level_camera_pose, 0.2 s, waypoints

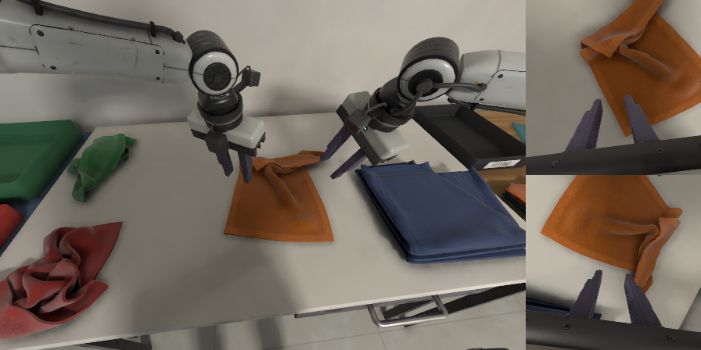R 165 351 361, -20 94 27, -40 -33 86, 40. L -58 356 339, 4 98 17, 91 3 -42, 40. Base. Head -6 47. Camera 1283, 0 73 68, 100 0 0
R541588340480594527460467586040 L486589335504598517591503458040 B500500500 E500500

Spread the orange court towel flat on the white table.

R540589336483595526464469588040 L485589332504599517583506445040
